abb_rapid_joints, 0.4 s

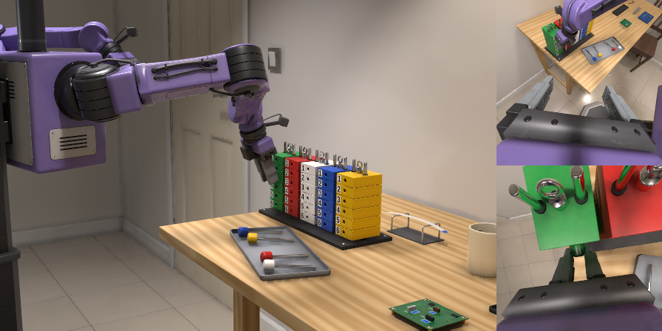R joints 104 40 60 95 -84 -69 -85, 607 -201 107, 39 -5 -92, -25 -97 -5, 23. L joints 136 66 67 137 104 48 -15, 389 55 342, 28 -70 -66, -93 -36 -2, 94. Torso joints 755. Camera -651 -1411 484, 68 70 -19, 72 -70 0
T_ROB_R: MoveAbsJ [104.4,40.3,60.1,95.4,-84.3,-68.5,-85.3], vmax, fine, tool0;
T_ROB_R: g_MoveTo 23.5;
T_ROB_L: MoveAbsJ [135.8,65.7,66.6,137.0,104.2,48.2,-14.9], vmax, fine, tool0;
T_ROB_L: g_MoveTo 94.0;
Set_torso [754.8];

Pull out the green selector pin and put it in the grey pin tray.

T_ROB_R: MoveAbsJ [106.6,44.4,59.2,107.6,-88.1,-71.9,-75.6], vmax, fine, tool0;
T_ROB_R: g_MoveTo 0.4;
T_ROB_L: MoveAbsJ [136.0,66.0,66.7,137.3,104.2,48.3,-14.8], vmax, fine, tool0;
